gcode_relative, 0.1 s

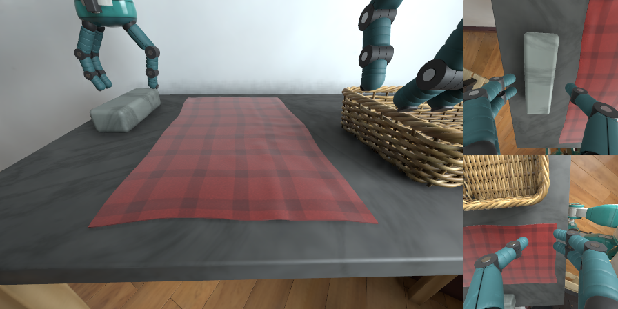R 340 -130 112, 0 -1 -100, -100 1 0, 40, tips 0 -29 146, 12 28 146, -12 28 146. L 564 202 71, 0 -1 -100, -1 -100 1, 80, tips 0 49 145, 12 -48 147, -12 -48 147. Base. Head 0 32. Camera 186 0 136, 85 0 -52, 0 -100 0

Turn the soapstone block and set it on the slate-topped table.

T1 G91 G1 X0.0 Y0.0 Z0.0 A0.0 B0.0 C0.0 S39.9
T2 G91 G1 X0.1 Y-0.2 Z-11.0 A0.0 B0.0 C0.0 S71.6
T2 M100 (index) 0.0 1.7 0.0
T2 M100 (middle) 0.0 1.7 0.0
